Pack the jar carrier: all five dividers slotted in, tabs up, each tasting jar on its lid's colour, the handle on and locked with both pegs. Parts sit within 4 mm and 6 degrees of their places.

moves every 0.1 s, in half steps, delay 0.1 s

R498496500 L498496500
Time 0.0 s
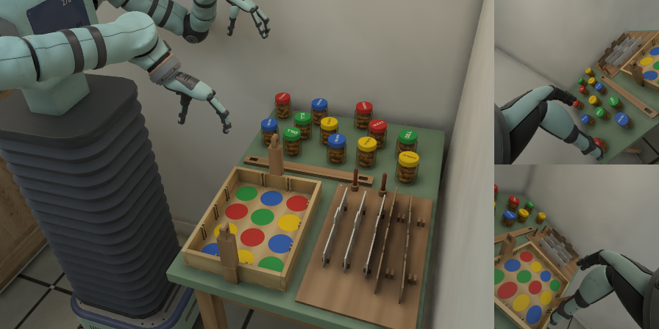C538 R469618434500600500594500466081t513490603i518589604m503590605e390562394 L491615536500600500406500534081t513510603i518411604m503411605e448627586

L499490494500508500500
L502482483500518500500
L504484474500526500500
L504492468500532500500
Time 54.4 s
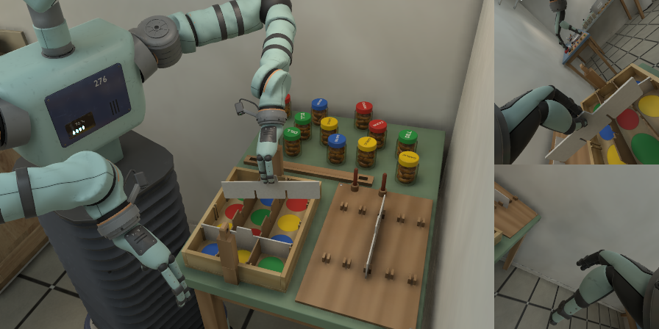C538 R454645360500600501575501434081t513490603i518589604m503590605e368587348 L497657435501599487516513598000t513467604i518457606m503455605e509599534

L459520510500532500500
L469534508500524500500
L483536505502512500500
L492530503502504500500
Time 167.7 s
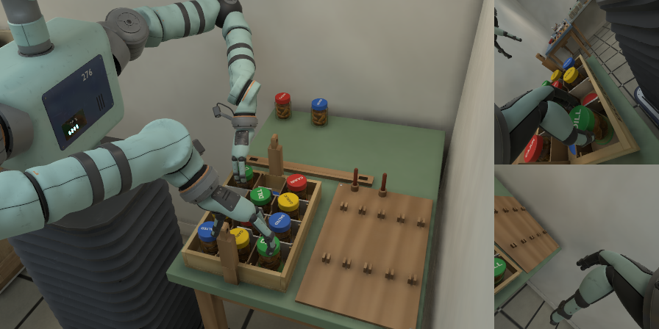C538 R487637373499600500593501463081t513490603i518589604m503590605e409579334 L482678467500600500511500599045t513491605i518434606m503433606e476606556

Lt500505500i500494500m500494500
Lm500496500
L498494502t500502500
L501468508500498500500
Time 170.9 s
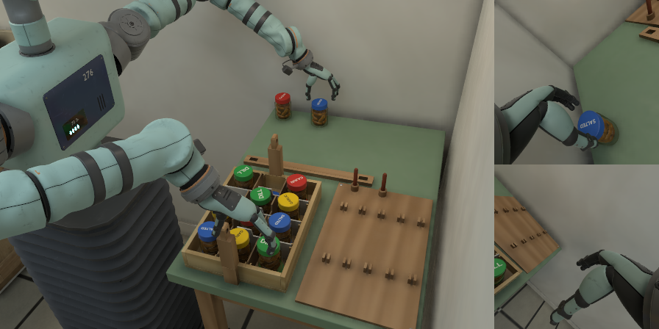C538 R487637373499600500593501463081t513490603i518589604m503590605e409579334 L542674546500600500401500510061t513498605i518424606m503424606e460591571

hold
hold
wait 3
L496494499
hold
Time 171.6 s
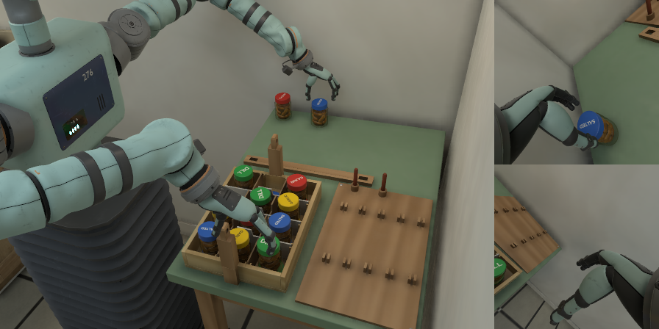C538 R487637373499600500593501463081t513490603i518589604m503590605e409579334 L542674546500600500401500510061t513498605i518424606m503424606e460591571

hold
hold
L494498499
L492504501t500498500i500502500m500503500
L492518501t500496500i500504500m500505500
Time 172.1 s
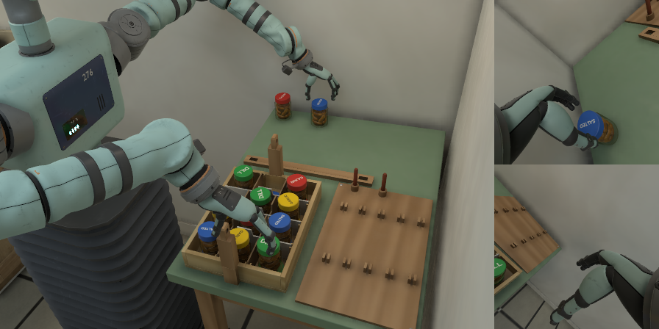C538 R487637373499600500593501463081t513490603i518589604m503590605e409579334 L541674546500600500401500510061t513498605i518424606m503424606e460590571

L496528499
L498524500t500496500i500504500m500505500
L496514497t500496500i500504500m500505500
L496504497t500496500i500504500m500505500
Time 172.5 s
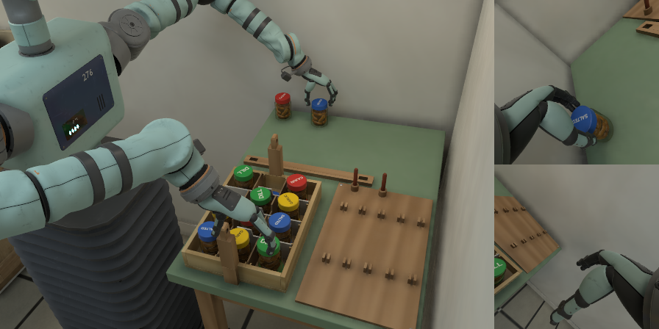C538 R487637373499600500593501463081t513490603i518589604m503590605e409579334 L541680546500600500401500511053t513494605i518428606m503429606e461593571

Lt500496500i500504500m500505500
Lt500496500i500505500m500501500
Lt500501500i500505500
Lt500497499i500502499m500502499
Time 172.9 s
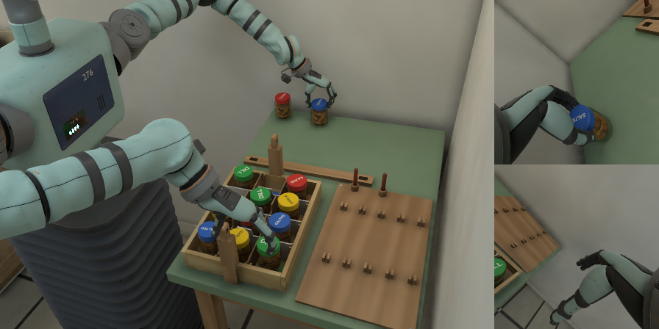C538 R487637373499600500593501463081t513490603i518589604m503590605e409579334 L541681546500600500401500511045t513491605i518433606m503433606e461594571

Lt500487499i500507499m501506499
Lt501477496i499513498m501508498
Lt502475495i499515497m500509498
Lt502474495i499517497m500511498
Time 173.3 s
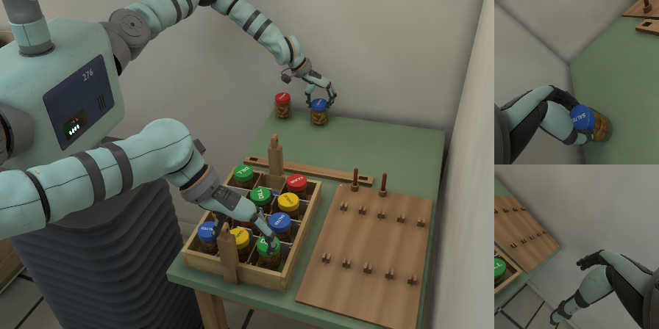C538 R487637373499600500593501463081t513490603i518589604m503590605e409579334 L541681546500600500401500511042t513489604i518435605m504434605e461594571

L498496500
L498490500t501475494
L496462497
L497430495
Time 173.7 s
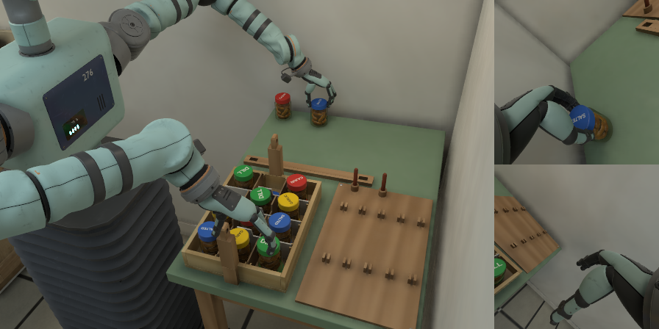C538 R487637373499600500593501463081t513490603i518589604m503590605e409579334 L541680546500600500401500510041t513489605i517435605m503435606e461594571

L493404491
L490392486
L487392480502502500500
L484394473
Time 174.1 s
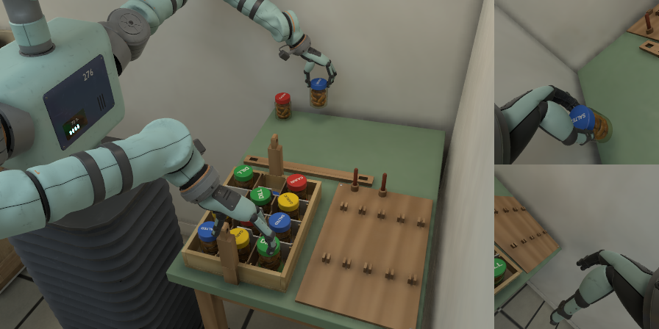C538 R487637373499600500593501463081t513490603i518589604m503590605e408579334 L540659544500600500401500511041t513489604i517435606m503435606e456584573

L482398462500504500500
L476404451
L469414442500506500500
L465424431500508500500
